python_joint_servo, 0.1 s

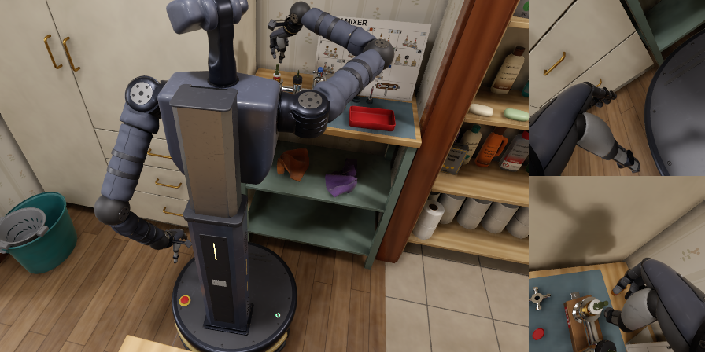R joints 103 38 -88 97 88 -64 21, 572 -78 1043, 0 -1 -100, 76 65 0, 14, tips 15 26 124, 15 67 125, 6 44 74, -10 40 66, -21 39 59. L joints -46 13 -13 74 52 14 -36, 68 242 408, 0 0 -100, -100 0 0, 96, tips 15 12 123, 21 -106 124, 4 -106 125, -13 -107 122, -28 -104 102. Torso joints 625. Base. Camera -770 -228 1673, 72 10 -68, 16 -99 1
right.servo_j([1.796, 0.666, -1.531, 1.700, 1.544, -1.121, 0.375])
right.gripper.move(0.014)
right.move_thumb(0.015, 0.026, 0.124)
right.move_index(0.015, 0.067, 0.125)
right.move_middle(0.006, 0.044, 0.074)
right.move_ring(-0.010, 0.040, 0.066)
right.move_little(-0.021, 0.039, 0.059)
left.servo_j([-0.811, 0.234, -0.225, 1.300, 0.904, 0.251, -0.631])
left.gripper.move(0.096)
left.move_thumb(0.015, 0.012, 0.123)
left.move_index(0.021, -0.106, 0.124)
left.move_middle(0.004, -0.106, 0.125)
left.move_ring(-0.013, -0.107, 0.122)
left.move_little(-0.028, -0.104, 0.102)
torso.move(0.625)
base.move(0.000, 0.000, 0.000)

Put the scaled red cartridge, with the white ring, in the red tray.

right.servo_j([1.789, 0.671, -1.529, 1.708, 1.538, -1.109, 0.381])
right.move_index(0.015, 0.068, 0.125)
right.move_middle(0.006, 0.043, 0.073)
left.servo_j([-0.810, 0.234, -0.226, 1.299, 0.904, 0.252, -0.630])
